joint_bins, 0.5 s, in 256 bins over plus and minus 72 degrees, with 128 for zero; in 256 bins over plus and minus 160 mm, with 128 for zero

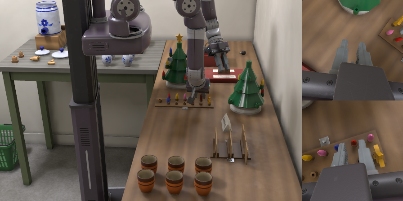R joints -3 45 79 56 -71 -43 0, 362 -28 47, 18 65 -74, 96 -26 0, 24. L joints 7 58 26 86 -89 -38 16, 486 103 117, 22 -60 -77, -94 -35 0, 20. Torso joints 913. Base. Camera 151 -1692 805, 0 91 -42, 100 -1 -3

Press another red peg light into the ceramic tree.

124 135 126 123 131 128 129 66 128 128 128 128 128 128 128 55 128 128 128 128
